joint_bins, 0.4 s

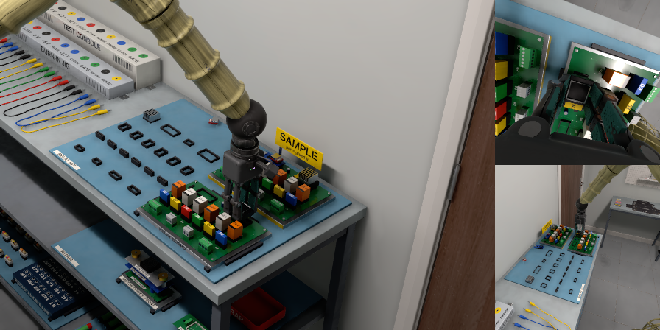R joints 130 24 -21 90 2 -37 60, 710 -623 70, -1 0 -100, -100 6 1, 36. Torso joints 702. Base. Camera -365 -1565 1147, 63 54 -56, 68 -73 6

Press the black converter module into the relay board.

123 129 130 126 129 131 128 1 128 128 128 128
